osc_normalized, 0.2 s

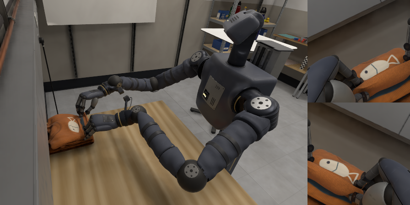R 688 -119 67, 43 41 -80, 80 23 55, 0, tips 19 38 124, 22 55 127, 2 49 125, -12 47 122, -27 49 109. L 661 0 68, 56 -19 -81, -83 -13 -54, 1, tips 19 -35 124, 22 -54 127, 3 -48 126, -12 -47 121, -32 -67 113. Base. Camera 617 632 637, -28 -78 -55, -96 27 11

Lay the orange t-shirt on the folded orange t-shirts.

[0.003, -0.002, 0.000, 0.000, 0.000, 0.000, 1.00, 0.000, 0.000, 0.000, 0.000, 0.000, 0.000, 0.000, 0.000, 0.000, 0.000, 0.000, 0.000, 0.000, 0.000, 0.000, 0.006, 0.003, 0.000, 0.000, 0.000, 0.000, 1.00, 0.000, 0.000, 0.000, 0.000, 0.000, 0.000, 0.000, 0.000, 0.000, 0.000, 0.000, 0.000, 0.000, 0.000, 0.000, 0.000, 0.000, 0.000]
